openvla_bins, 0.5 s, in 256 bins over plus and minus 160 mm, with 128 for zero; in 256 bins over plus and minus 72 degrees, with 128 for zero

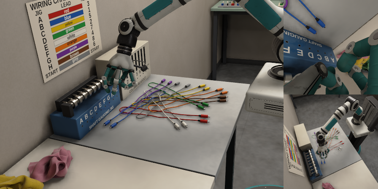R -107 -14 1236, -24 97 3, -56 -11 -82, 35, tips 0 28 100, 26 -8 108, 15 20 147, -15 20 147, -26 -9 108. Camera 666, -8 -90 -43

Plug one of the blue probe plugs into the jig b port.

131 161 144 128 128 128 57 128 128 128 128 128 128 128 128 128 128 128 128 128 128 128
